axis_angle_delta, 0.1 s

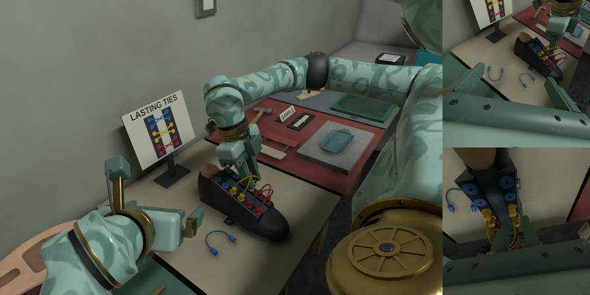R 420 -11 105, -31 -10 -95, 11 -99 7, 23. L 435 230 190, 43 -73 -54, -86 -51 0, 110. Base. Camera 127 432 549, 55 -63 -55, -77 -64 -3

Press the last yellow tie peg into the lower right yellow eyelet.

right position: 0.0 0.0 0.0; rotation: 0.01 -0.09 1.00 0.1; gripper: 0.0
left position: 0.0 0.0 0.0
base: 0.0 0.0 0.0
